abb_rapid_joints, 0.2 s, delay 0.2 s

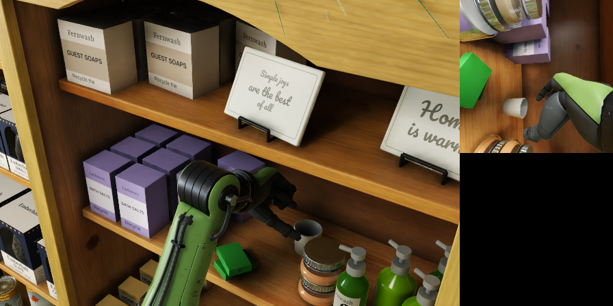R joints 75 12 75 -90 -54, 732 -317 96, 41 -62 -67, 87 50 7, 42, tips 15 8 124, 15 86 126, 6 44 70, -10 40 62. Torso joints 862. Camera 97 -580 617, 74 45 -50, 52 -85 0
MoveAbsJ [75.0,11.5,74.6,-89.6,-54.5], vmax, fine, tool0;
g_MoveTo 42.0;
Set_thumb [14.9,7.6,124.2];
Set_index [14.9,85.5,125.8];
Set_middle [6.4,43.7,69.9];
Set_ring [-10.0,40.5,61.8];
Set_torso [862.4];

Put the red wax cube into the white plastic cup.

MoveAbsJ [75.2,13.4,86.8,-105.6,-54.7], vmax, fine, tool0;
g_MoveTo 47.4;
Set_thumb [14.9,4.8,124.1];
Set_index [15.0,89.5,125.6];
Set_middle [6.4,43.9,73.7];
Set_ring [-10.0,40.5,65.8];
